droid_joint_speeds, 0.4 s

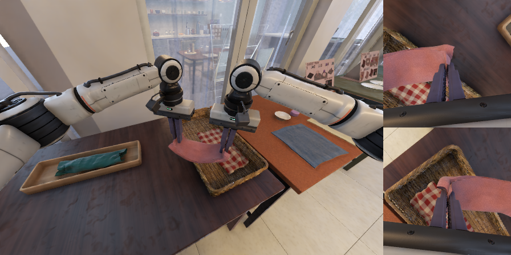R joints 86 31 -74 99 89 -103 86, 456 -118 178, 1 2 -100, 31 95 2, 4. L joints 89 17 -78 79 87 -100 44, 512 54 177, 1 -3 -100, 31 95 -2, 6. Torso joints 354. Base. Head 0 40. Camera 155 0 533, 77 0 -64, 0 -100 0

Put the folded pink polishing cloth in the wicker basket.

[-0.03, -0.04, 0.00, -0.04, -0.05, 0.02, 0.65, 0.97, 0.02, -0.21, -0.04, -0.45, -0.18, 0.18, -0.92, 0.95, 0.000, 0.000, 0.000, 0.000, 0.00, 0.00]
